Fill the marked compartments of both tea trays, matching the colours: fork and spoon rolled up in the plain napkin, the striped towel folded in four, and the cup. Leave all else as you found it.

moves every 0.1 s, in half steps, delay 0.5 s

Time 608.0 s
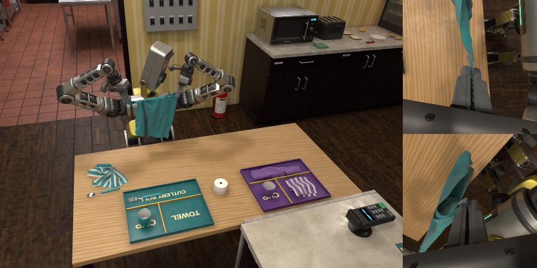C536 R411715607533594509411528534002e334705604 L474715626466593485501516599002e545709657

R497502499485462502500 L502500499500498496500
R498502501485462502500 L502500499500498496500
R499500498484462500500
R499500498484462500500 L500500500501498497500
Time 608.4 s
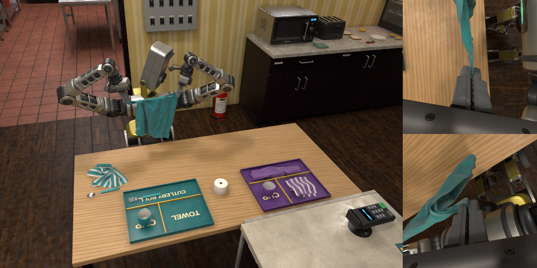C536 R411716607531595507405531502002e335706602 L475716626469594485500516599002e545708657

R498502501486462499500 L501502502500498496500
R498502501487464501500 Le498492508
R499500498487464501500 L500500500500498496500
R499500498487464501500 L503500501e495490512
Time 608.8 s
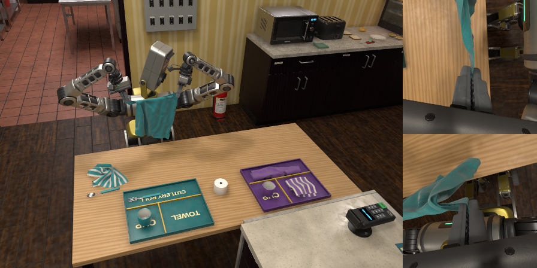C536 R411716607530595505408530476002e336706601 L475716626472595484500516599002e544707656

R497500499487464501500 L502500499500498496500e496490514
R497500499485464502500 L503500501
R497500499486464503500 L503500501498500497500
R497502499489464504500 L503500501500498496500
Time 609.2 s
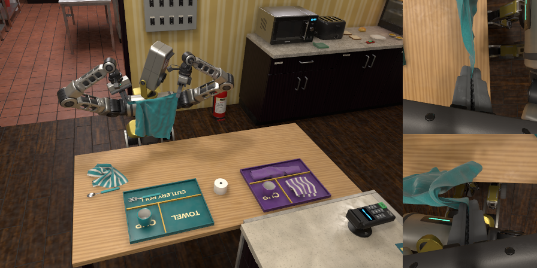C536 R411716607528596502420525445002e338707599 L475716626475596484499516599002e543705657

R496500500489464504500e504500495 L503500501500498496500
R496500500488464502500
R497500499486462503500 L503502501500500496500
R497502499487462505500 L503502501500498496500
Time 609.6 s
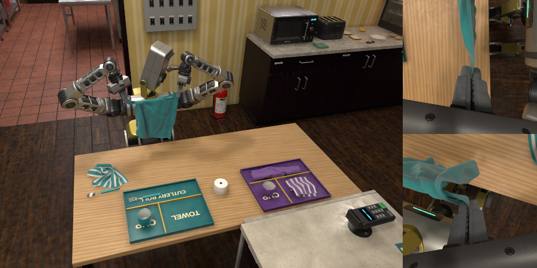C536 R410716606527596500438517424002e339707597 L476716626478596483499517599002e543704659

R496502497489464504500e501498502 L503500501500498496500
R496500497488464502500e492494511
R496500500488464502500 L503500501500498496500
R496500500486464503500e495496507
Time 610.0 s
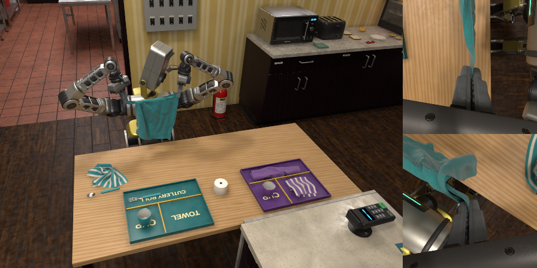C536 R409716606525597498458509410002e340708595 L476716626480597483498517599002e542703659

R496500497487464505500e496494509 L504502503500498496500e497492511
R497500499489464504500 L504500503e495490516
R496500500488464502500e497500504 L504500503500500496500e497492515
R496500497486464503500e493496508 L504500500500500496500
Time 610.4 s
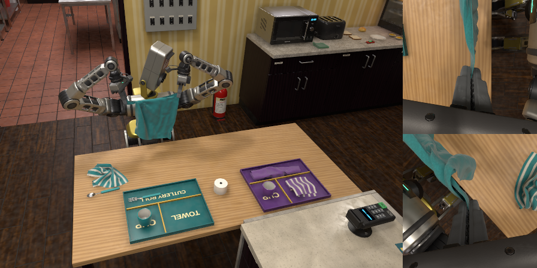C536 R409716606523597496488498401002e340707596 L477716627484597482497517598002e541702659

R496500500489468504500 L503500501500498496500
R497502499492476502500
R497502499495484503500 L503500501
R497500499
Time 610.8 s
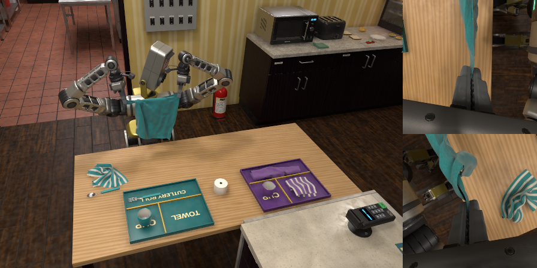C536 R408716606523597492516489402002e340707597 L477716627486597482497517598002e541701662

hold
hold
hold
hold
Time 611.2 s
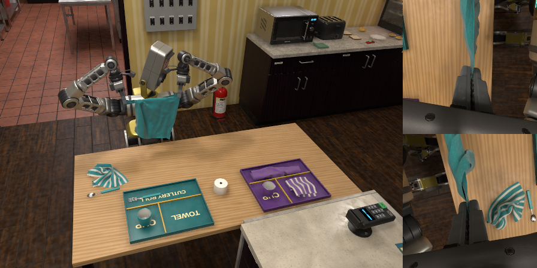C536 R408717606523597491531484406002e339707597 L477716627488598482496518598002e540700662

hold
hold
hold
hold
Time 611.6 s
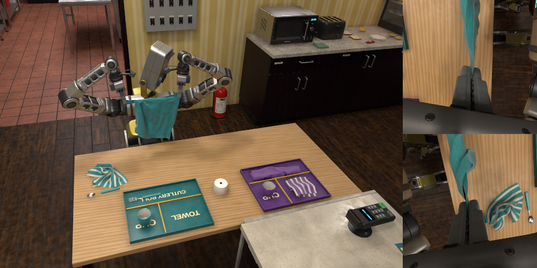C536 R408717606522597491532484407002e340707597 L477716627488598482496518598002e540700662

hold
hold
hold
R498504505 L499504507
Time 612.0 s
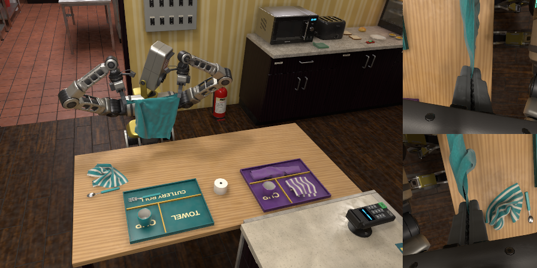C536 R408717606522597491532484407002e340707597 L477716627488598482496518598002e540700662

R496510514504500503500 L496510514502500499500
R495518524506500503500 L492520523504502500500
R495528528509500504500 L490528526508502502500
R500536516512500505500 L492536514511500503500
R503540498512500505500e493516492 L498542497511498503500
R508544477514500504500e496522489 L503546477512498505500
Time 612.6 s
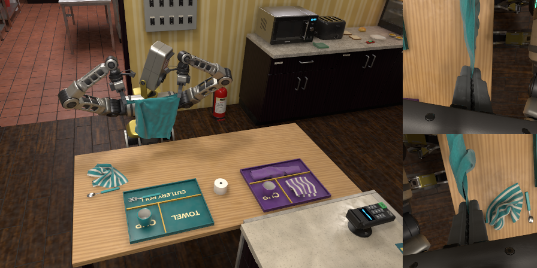C536 R408718607522597492532485407002e339707597 L477717628488598483496517598002e541700662

R511546466514500504500 L511546466515498506500
R512546456514500504500 L513546458514496504500
R513546454514500504500 L513546454514496504500
R513546454514502504500 L512546452514496504500
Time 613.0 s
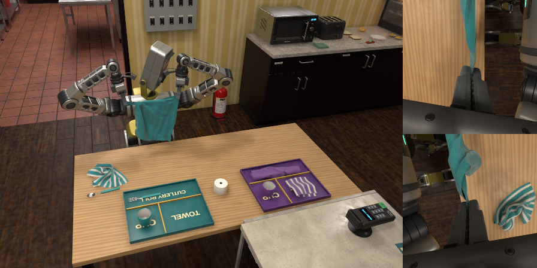C536 R407724611519598498533491406002e338709596 L475724631487598488496511599002e542703662

R514546451514502504500 L514546451515496503500
R516546450513500507500 L517546452515496503500
R514546451513500507500 L514546451514494504500e500518475
R515546453514502504500 L514546451514494504500
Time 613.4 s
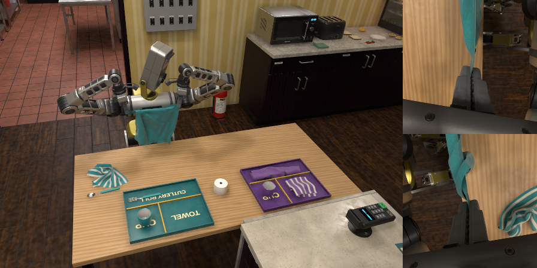C536 R410734603516598508533502406002e339716591 L477734624483599498494501600002e545708656

R515546453513502502500e514520483 L514544451513496502500
R514548451511500503500 L515546453513496502500
R514548451509498504500 L515548453511496503500
R513548454509498504500 L513550454510496501500
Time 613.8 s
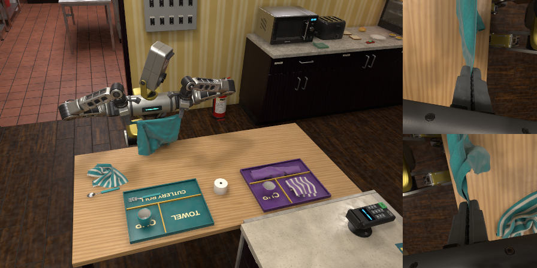C536 R413745591511597520532515407002e342722586 L481745612480597510490488599002e545713650

R513548454508498502500 L513550454512496500500
R513550454508498502500 L513548454512496500500
R515548453508498502500 L515548453510496501500
R514546455508498502500 L514546455510496501500
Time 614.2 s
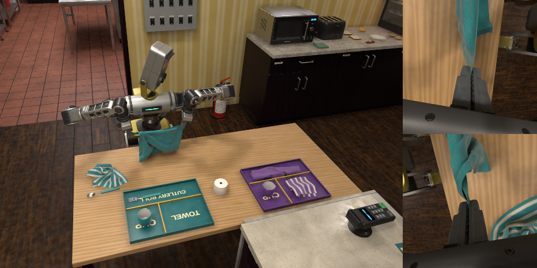C536 R416756581509595529532524408002e346727582 L484755601477595519488478597002e544718643

R511542459508500502500 L513542458510496501500
R507534468505500502500 L507532468507496501500
R505522481504500503500 L505522481
R502508492503500501500 L502510492
